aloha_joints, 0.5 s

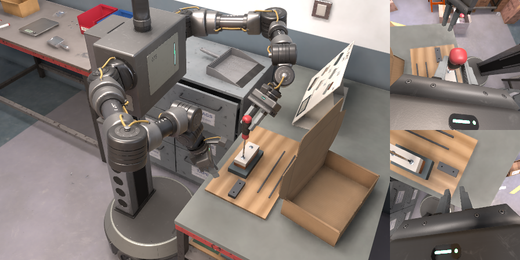R joints 104 47 -107 136 -64 -20 -36, 462 -223 148, 37 22 -90, 53 -85 1, 22. L joints 98 17 -95 88 -48 38 -120, 502 -41 240, -32 -65 -69, -90 44 0, 32. Torso joints 775. Base. Camera 813 -1037 1114, -35 66 -66, 88 47 0
[1.710, 0.304, -1.661, 1.535, -0.846, 0.656, -2.091, 0.29, 1.812, 0.813, -1.876, 2.380, -1.115, -0.347, -0.629, 0.20, 0.775, 0.000, 0.000, 0.000]

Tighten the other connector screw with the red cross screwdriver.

[1.835, 0.059, -1.959, 1.195, -0.876, 1.123, -2.542, 0.18, 1.811, 0.814, -1.876, 2.377, -1.114, -0.344, -0.633, 0.20, 0.775, 0.000, 0.000, 0.000]
